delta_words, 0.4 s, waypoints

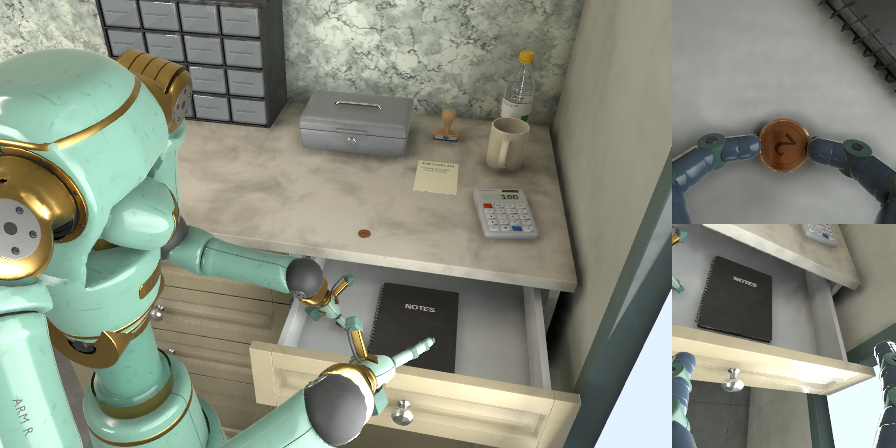R 71 553 473, 43 43 80, 85 -50 -18, 83, tips 0 -50 96, 0 49 97. L 16 796 749, 39 88 25, 54 0 -84, 20, tips 0 16 85, 0 -15 85. Camera 1562, 0 60 80, 100 0 0

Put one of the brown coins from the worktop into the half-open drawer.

R right 0 tipaway 0t500501501i500500500 L down 8 close 15t500497499i500503499
